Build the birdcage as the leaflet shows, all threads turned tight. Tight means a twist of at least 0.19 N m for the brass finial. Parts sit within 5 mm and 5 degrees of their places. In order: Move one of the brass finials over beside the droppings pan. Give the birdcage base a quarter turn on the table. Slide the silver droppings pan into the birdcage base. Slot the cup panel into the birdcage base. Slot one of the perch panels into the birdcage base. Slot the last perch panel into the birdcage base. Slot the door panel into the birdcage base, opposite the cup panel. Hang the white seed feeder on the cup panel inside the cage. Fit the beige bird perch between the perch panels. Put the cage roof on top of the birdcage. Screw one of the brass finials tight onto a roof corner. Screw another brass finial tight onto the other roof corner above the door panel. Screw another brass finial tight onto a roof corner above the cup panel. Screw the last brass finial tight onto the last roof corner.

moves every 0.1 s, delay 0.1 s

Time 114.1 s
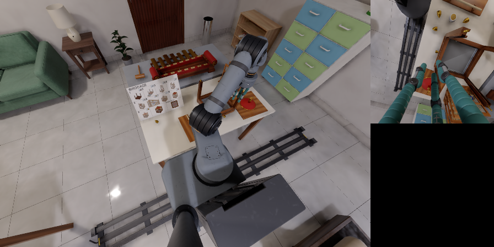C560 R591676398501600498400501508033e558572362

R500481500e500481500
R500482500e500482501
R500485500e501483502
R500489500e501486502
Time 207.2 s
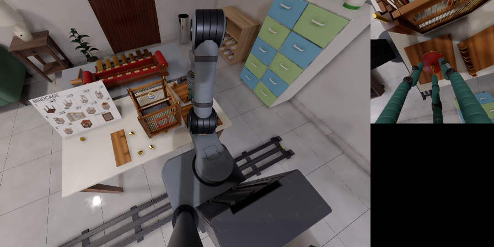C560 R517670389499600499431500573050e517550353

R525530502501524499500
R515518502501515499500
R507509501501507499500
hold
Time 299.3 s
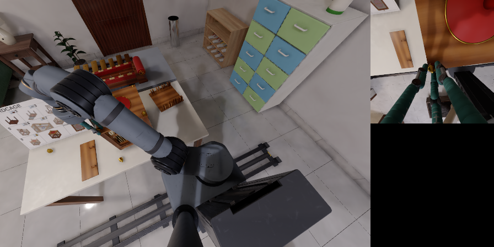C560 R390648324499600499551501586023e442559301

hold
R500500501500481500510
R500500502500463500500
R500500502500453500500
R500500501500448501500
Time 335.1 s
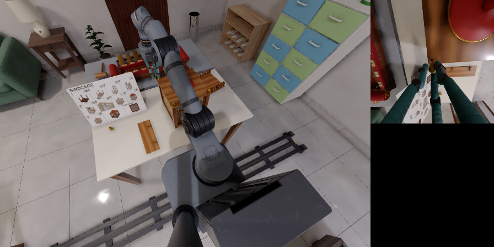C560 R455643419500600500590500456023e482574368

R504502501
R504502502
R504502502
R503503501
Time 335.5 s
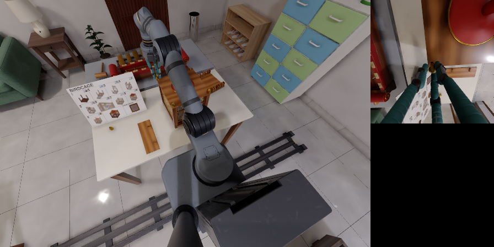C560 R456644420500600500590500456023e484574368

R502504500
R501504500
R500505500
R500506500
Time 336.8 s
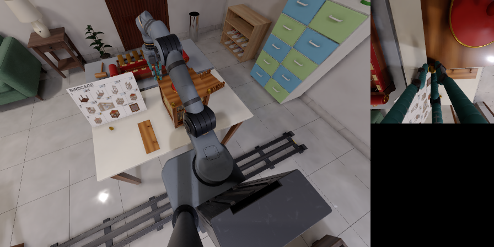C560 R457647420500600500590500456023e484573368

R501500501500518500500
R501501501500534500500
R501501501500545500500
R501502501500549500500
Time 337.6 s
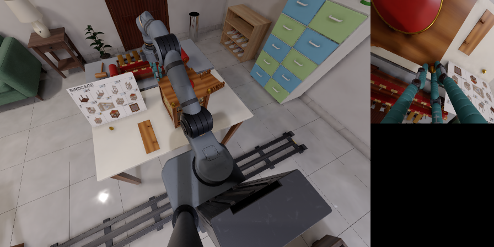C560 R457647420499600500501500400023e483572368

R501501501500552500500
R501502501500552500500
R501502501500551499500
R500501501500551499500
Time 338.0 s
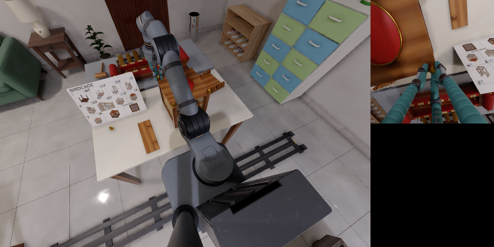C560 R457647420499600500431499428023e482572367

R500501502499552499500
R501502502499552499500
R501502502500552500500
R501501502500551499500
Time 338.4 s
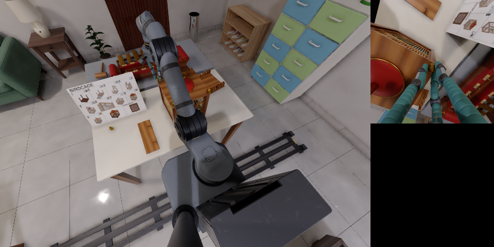C560 R457647420499600499400499496023e480574367

R501501502500551499500
R501502502500552499500
R501502502500552499500
R501501502500551499500
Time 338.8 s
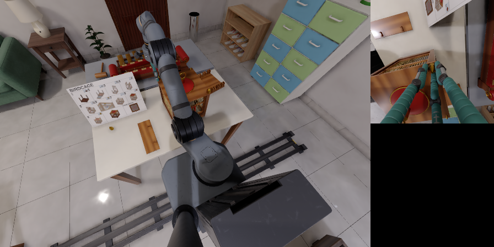C560 R457648420499600499426500567023e479575366

R501501502500551499500
R501502502500551499500
R501502502500552499500
R501501502500552499500
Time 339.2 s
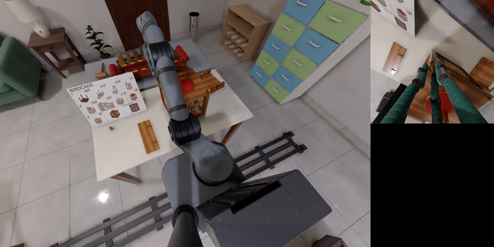C560 R457648420499600499493500600023e477577365

R501501502500552498500
R501502502499551498500
R502502502499551499500
R502502502500551499500
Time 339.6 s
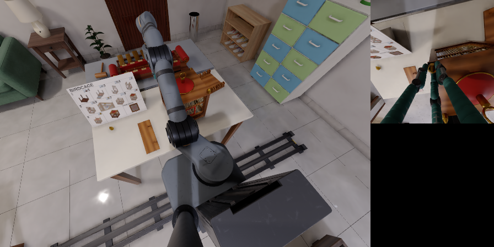C560 R457648420499600499564501577023e476580365

R502501501500551499500
R502501501500548499500
R501502501500542499500
R501502501500528499500
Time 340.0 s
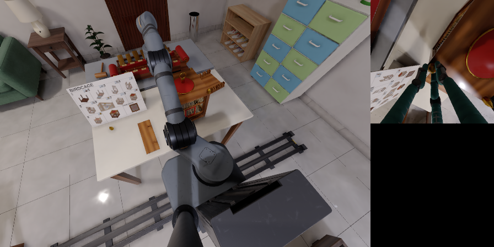C560 R457648420499600500599501514023e475583364

hold
hold
hold
R500501500500482500510
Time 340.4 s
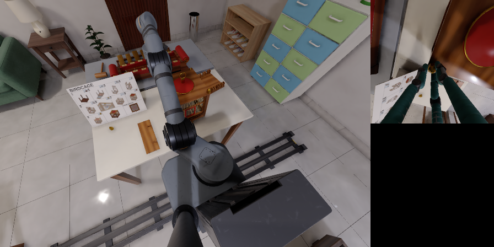C560 R457648420499600500600501497023e474585365

R501501501500463500500
R501500501500450499500
R500499500500444500500
R499499499500442500500
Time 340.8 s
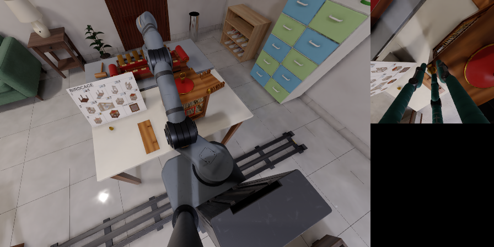C560 R457648420500600500586500552034e475582364

R500499500500443500500
R499499500500442501500
R500499500500442501500
R500499500500442501500
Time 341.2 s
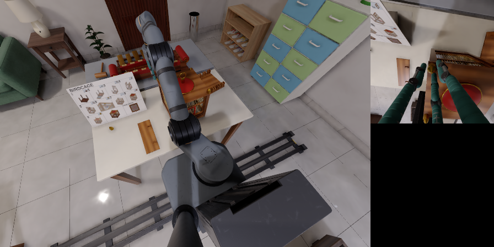C560 R457648420500600499516501599033e477578365

R500500500500442501500
R500500501500443501500
R500500500500442501500
R500500500500442501500
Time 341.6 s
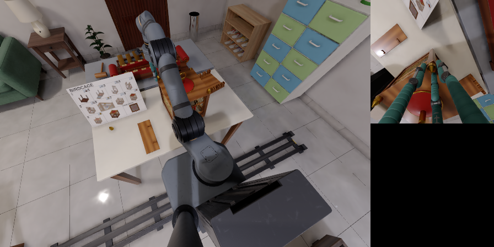C560 R457647420500600499436500577033e479575366

R500499500500442501500
R500500500500442501500
R500500500501442501500
R500500500500443500500
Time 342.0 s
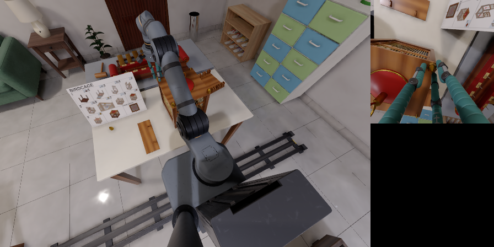C560 R457647420500600500400500500033e481573367

R500500499500442500500
R500501500500442501500
R500500500500443501500
R500499500500443500500
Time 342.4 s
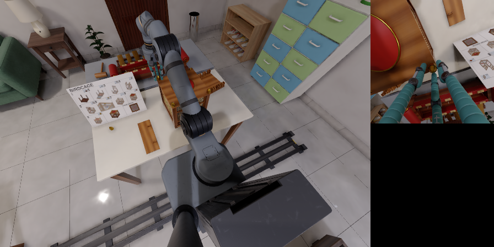C560 R458648420500600500435500424033e483572367

R500500500500442500500
R500501500500441500500
R500500500500442500500
R500500500500442501500
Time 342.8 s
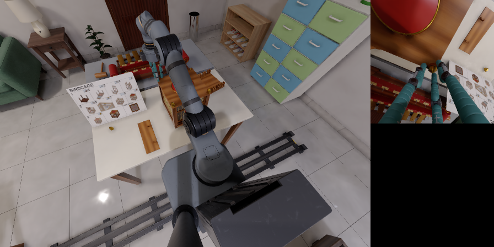C560 R457647420500600500517500401033e484573368

R500500500500443501500
R500500500500448500500
R500500500500459500480
R500500500500492500500
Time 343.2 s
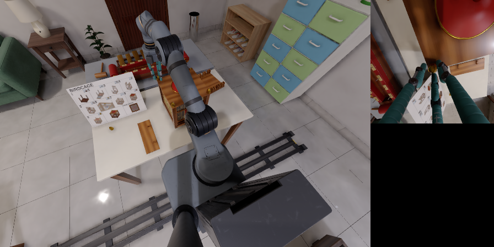C560 R457647420500600500582500443033e485574368

R500500500500527500500
R501500500500548499500
R501500501500556499500
R501500501500559499500
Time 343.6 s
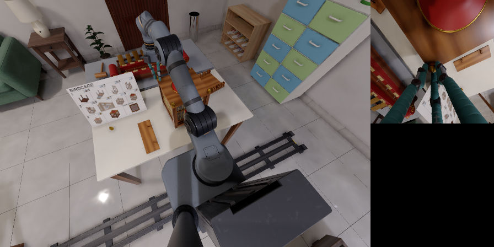C560 R457647420500600500552500415024e485574368

R501500500500559499500
R501500500500560500500
R501500500500559500500
R501500500499559499500
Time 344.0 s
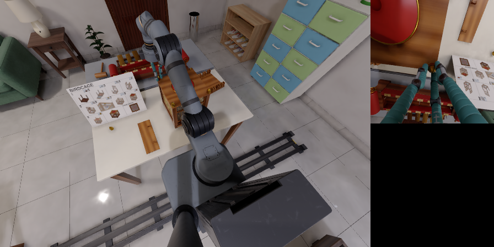C560 R457647420499600500467500406023e484572367

R501500500499559499500
R501500500500559499500
R500500500500559499500
R500500500500559499500
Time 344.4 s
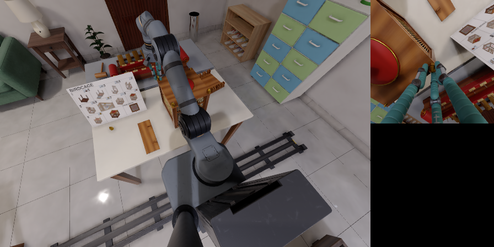C560 R457648420499600500406499465023e482572367

R500500500500559499500
R500500501499559499500
R501500500499559499500
R500500501500558500500
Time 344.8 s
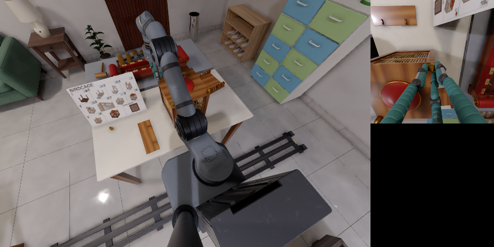C560 R457648420500600499414500551023e480573366

R500500501500559499500e493506497
R500500501500559499500
R500500501500559499500
R500500501500559499500
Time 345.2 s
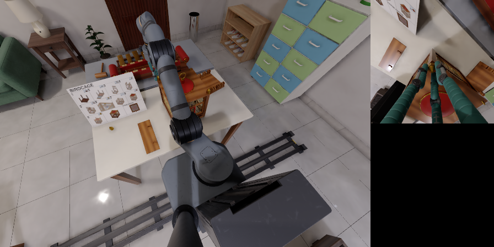C560 R457648420499600500485500599023e478575365

R500500501500559499500
R501500501500559499500
R501500501500558499500e494515501
R501500501499559499500
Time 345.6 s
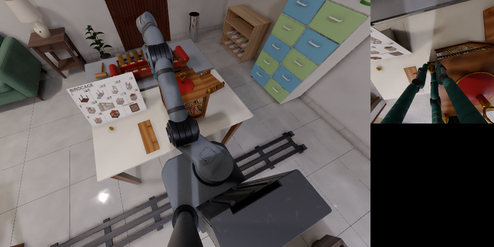C560 R457648420499600500567501575023e476578364

R501500501499558499500
R501500501499552499500
R501500501500544499500
R501500501500526499500
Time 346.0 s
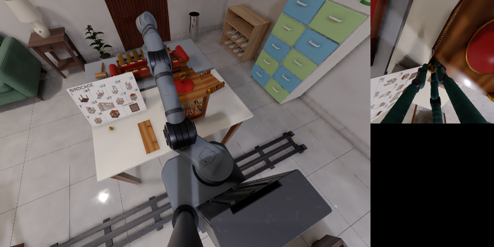C560 R457648420499600500600501503023e475584364

hold
R501500501500502500500
hold
hold
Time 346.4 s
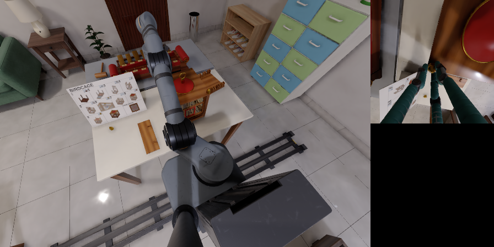C560 R457648420499600500599501487023e474585365

R501500501500481500510
R501500501500461500500
R501500501500449500500
R500500500500444500500
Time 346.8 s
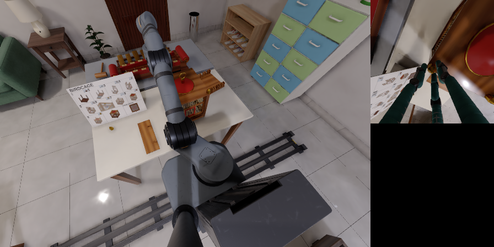C560 R457648420500600500597500524034e475583365

R499500499500441500500
R499500499500441501500
R500500500500441501500
R500500500500442501500
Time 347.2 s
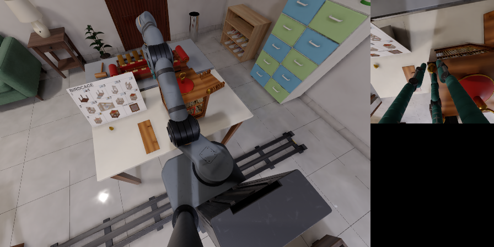C560 R457648420500600499544501590033e476578365

R500499500500442501500
R500500500500441501500
R500500500500441501500
R500500500501441501500
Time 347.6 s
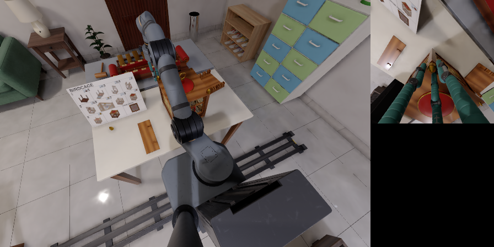C560 R457648420500600499459501591033e478575365

R500500500501442501500
R500499500500441500500
R500500500500441500500
R500501500500441501500
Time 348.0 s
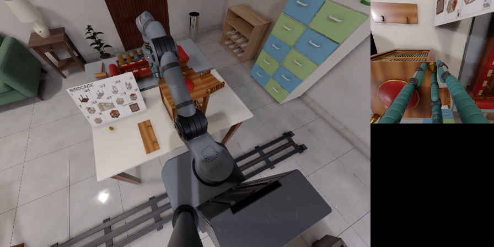C560 R457648420500600500403500526033e480573366

R500500500500441501500
R500499500500441500500
R500500500500441500500
R500500500500441500500
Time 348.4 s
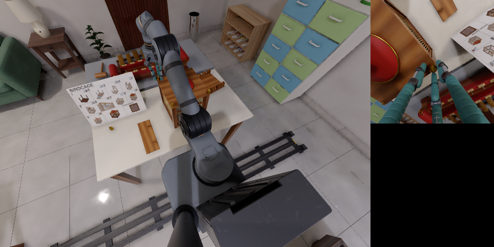C560 R457648420500600500418500442033e482572367

R500500500500442501500
R500500500500441501500
R500500500500441500500
R500500500500441500500
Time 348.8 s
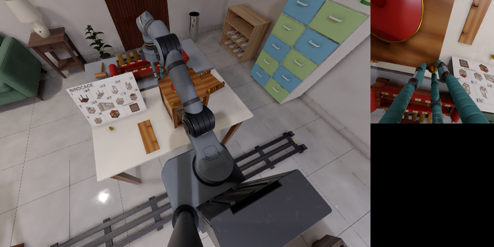C560 R457648420499600500493500400033e484573368

R500500499500441500500
R500500500500442500500
R500500500500447500500
R500501500500459500480
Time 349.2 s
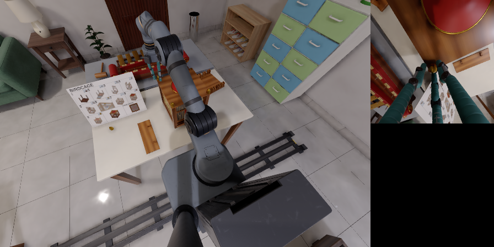C560 R457648420500600500571500430033e485574368

R500500500500492500500
R500500500500526500500
R500500500500547500500
R501500501500555500500
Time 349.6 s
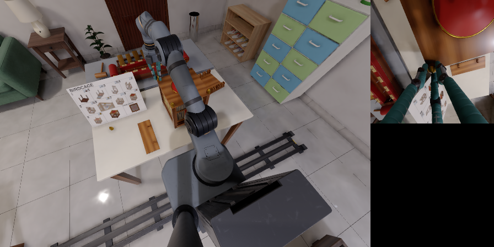C560 R457648420500600500569500428024e485574368

R501500501500558500500
R501500501500558499500
R501500501499559499500
R501500501499559499500
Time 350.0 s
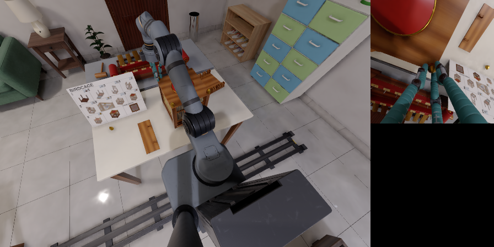C560 R457648420500600500490500400023e484573368

R501500501500559499500
R502500501500558499500
R502500501500558499500
R502500500500558499500
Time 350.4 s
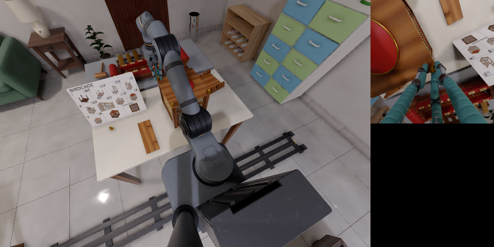C560 R457648420499600500417499444023e483573367

R501500500500558499500
R501500500499559499500
R501500500499559499500
R501500500499559499500
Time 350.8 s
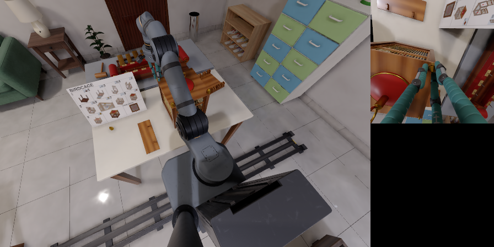C560 R457648420499600500404499527023e481572366

R501500500499558499500
R501500500499558499500
R501500500499559499500
R501500500500558499500e493508497
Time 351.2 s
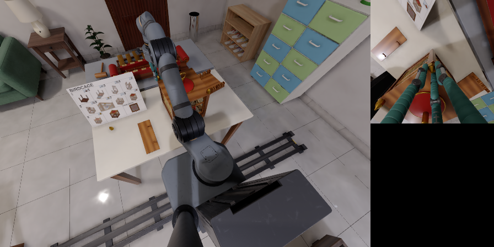C560 R457648420499600500459500591023e479574366

R501500500500558499500
R501500500500558499500
R500500500499558499500
R500500500499559499500
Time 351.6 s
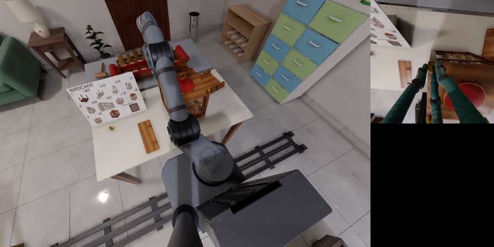C560 R457648420499600500543500590023e477577364

R500500501499559499500
R500500501499557499500
R500500501500552499500
R500500501500544499500
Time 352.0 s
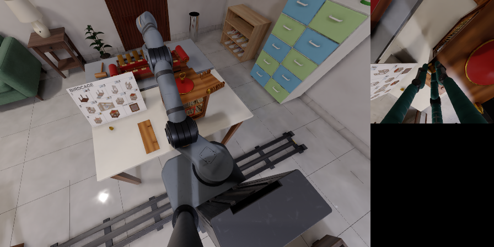C560 R457648420499600500596501526023e475581365

R500500501500525499500
R501500501500509499500
hold
hold
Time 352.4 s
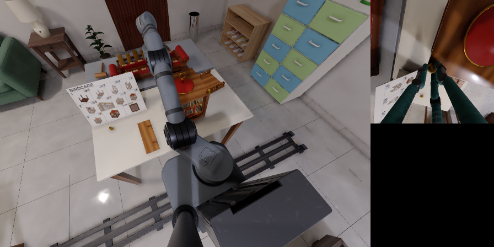C560 R457648420499600500600501494023e475583364

R501500501500481500510
R500500501500462500500
R500500501500450500500
R499501499500444500500e500494500
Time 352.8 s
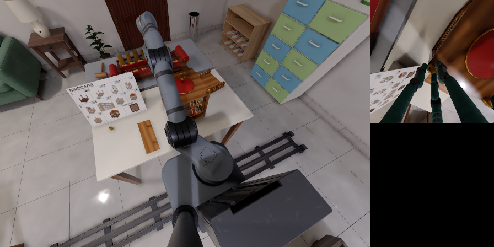C560 R457648420500600500596501529033e475582365

R500500499500442500500
R499499499500441501500
R500500500500442501500
R500501500500442501500
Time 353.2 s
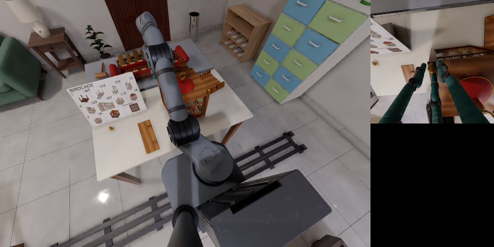C560 R457648420500600499539501592033e476578365

R499500500501442501500
R500499500501442501500
R500499500500442500500
R501500501500442500500
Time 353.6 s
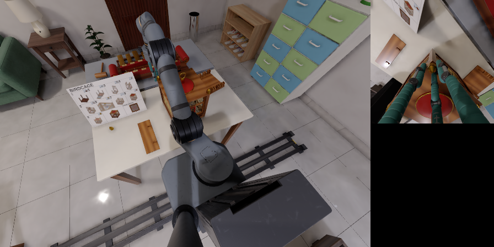C560 R457648420500600500455500589033e478575365

R500501501500442501500
R500500500500442501500
R500499499500443501500
R500500499500442500500
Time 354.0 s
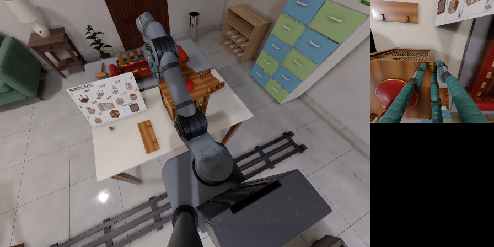C560 R457648420500600500403500523033e480573366

R500500500500442500500
R500500500500443501500
R500500500500442501500
R500500500500442500500
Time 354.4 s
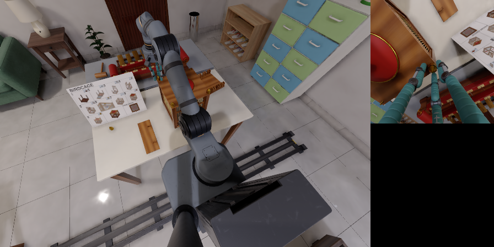C560 R457648420500600500419500441033e482572367

R500500500500442500500
R500500500500442500500
R500500500500442501500
R500500500500442501500
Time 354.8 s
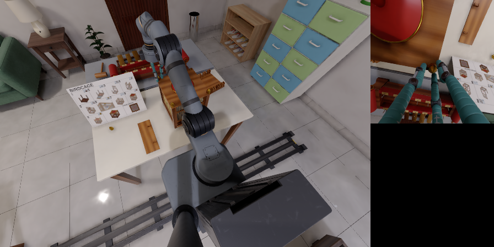C560 R457648420500600500493500400033e484573368

R500500500500443500500
R500500500500443500500
R500501500500448500500
R501500500500460500480
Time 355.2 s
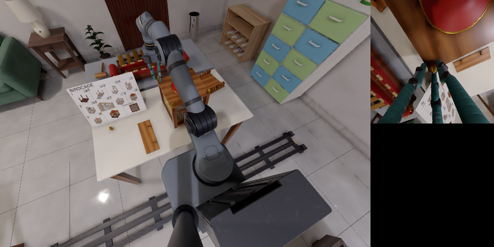C560 R457648420500600500570500429033e485574368

R500500500500492500500
R499500500500526500500
R500500500500548500500
R501500501500557499500
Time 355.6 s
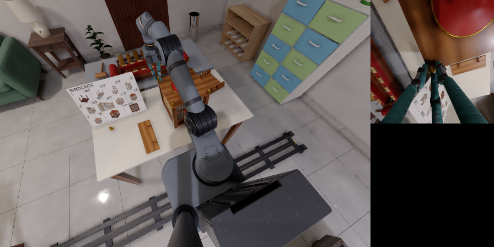C560 R457648420500600500567500426024e485574369

R501500501500559499500
R501500501500559499500
R501500501500560500500
R501500501500559500500
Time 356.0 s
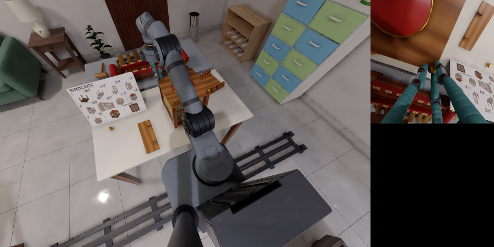C560 R457648420500600500486499401023e484573368

R501500501500559499500
R501500501500559499500
R502500501500559499500
R502500501499559499500
